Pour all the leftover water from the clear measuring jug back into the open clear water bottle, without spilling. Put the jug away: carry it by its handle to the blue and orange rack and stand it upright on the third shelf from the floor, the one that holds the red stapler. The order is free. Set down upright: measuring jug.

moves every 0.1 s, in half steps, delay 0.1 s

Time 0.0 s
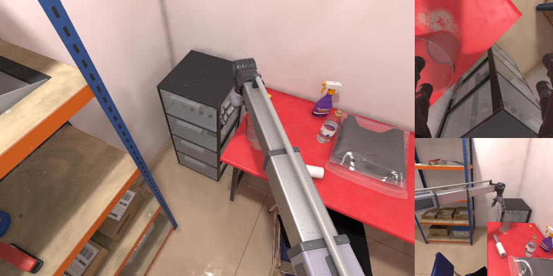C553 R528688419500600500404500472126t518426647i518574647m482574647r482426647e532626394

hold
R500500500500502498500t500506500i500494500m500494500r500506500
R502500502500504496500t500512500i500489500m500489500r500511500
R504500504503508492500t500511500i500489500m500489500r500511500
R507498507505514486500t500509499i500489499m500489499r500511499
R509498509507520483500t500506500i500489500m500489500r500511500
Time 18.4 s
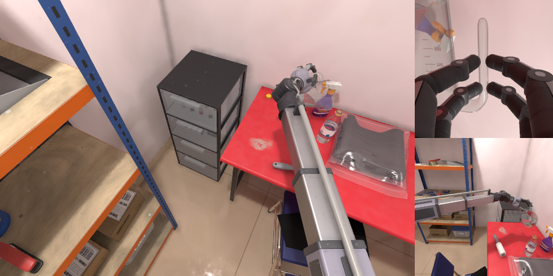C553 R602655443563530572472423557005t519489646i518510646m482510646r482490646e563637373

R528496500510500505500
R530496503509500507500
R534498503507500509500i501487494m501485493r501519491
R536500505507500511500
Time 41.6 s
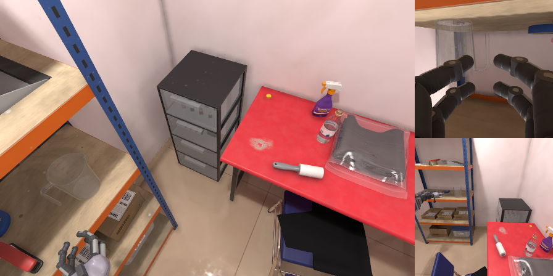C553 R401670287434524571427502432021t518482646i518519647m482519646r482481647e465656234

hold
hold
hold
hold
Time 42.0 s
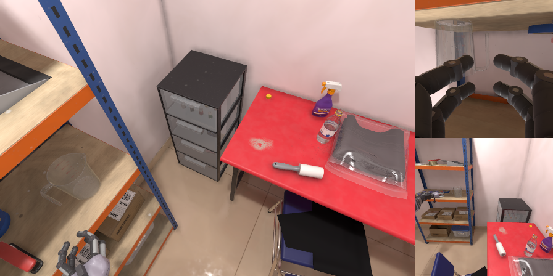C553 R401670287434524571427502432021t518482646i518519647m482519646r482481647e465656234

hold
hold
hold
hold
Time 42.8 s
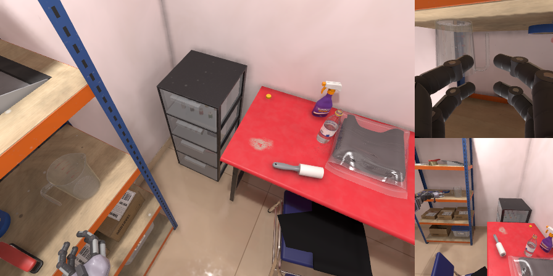C553 R401670287434524571427502432021t518482646i518519647m482519646r482481647e465656234

hold
hold
hold
hold
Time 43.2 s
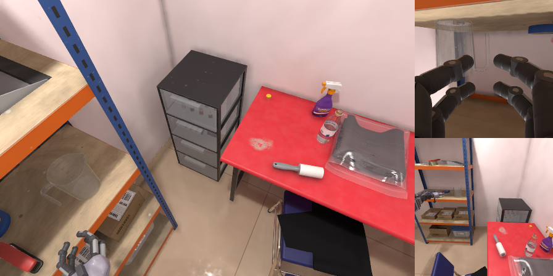C553 R401670287434524571427502432021t518482646i518519647m482519646r482481647e465656234

hold
hold
hold
hold
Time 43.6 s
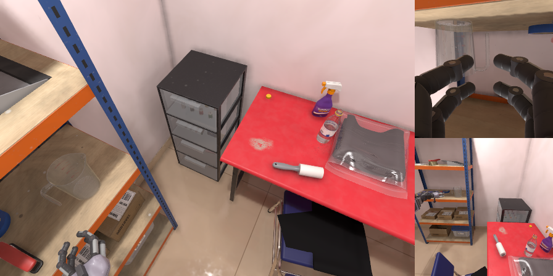C553 R401670287434524571427502432021t518482646i518519647m482519646r482481647e465656234

hold
hold
hold
hold
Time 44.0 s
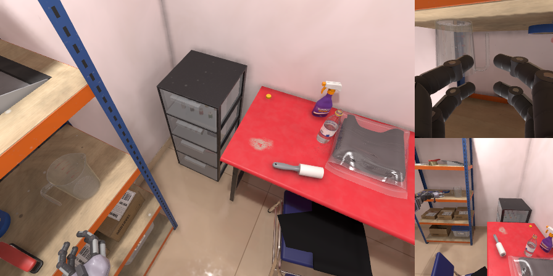C553 R401670287434524571427502432021t518482646i518519647m482519646r482481647e465656234

hold
hold
hold
hold
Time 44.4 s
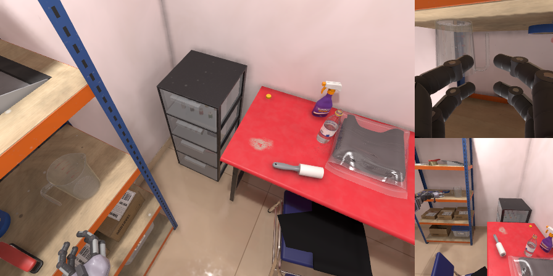C553 R401670287434524571427502432021t518482646i518519647m482519646r482481647e465656234

hold
hold
hold
hold
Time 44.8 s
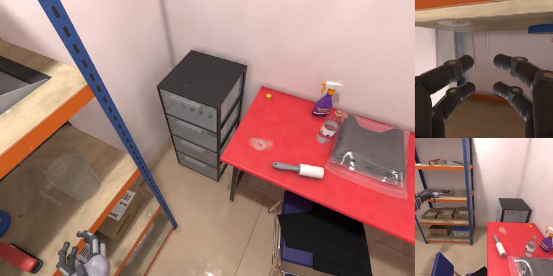C553 R401670287434524571427502432021t518482646i518519647m482519646r482481647e465656234

done
